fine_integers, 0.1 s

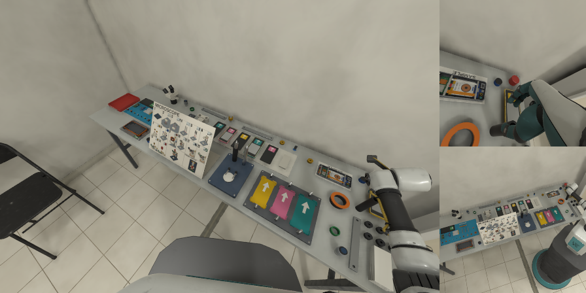R 445 -618 153, 0 0 -100, 61 -79 0, 41, tips 15 19 125, 24 75 126, 6 75 125, -10 40 66, -22 39 59. Base. Camera 69 3 783, 65 7 -76, 10 -99 0
44489,-61767,15316,29754,10067,62,4083,1480,1871,12472,2361,7457,12598,641,7450,12544,-1009,4045,6604,-2159,3927,5936,0,0,0

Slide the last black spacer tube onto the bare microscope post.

44522,-61723,15331,29746,10059,43,4106,1466,1884,12473,2357,7448,12599,642,7486,12546,-1011,4044,6537,-2138,3928,5937,783,680,-524
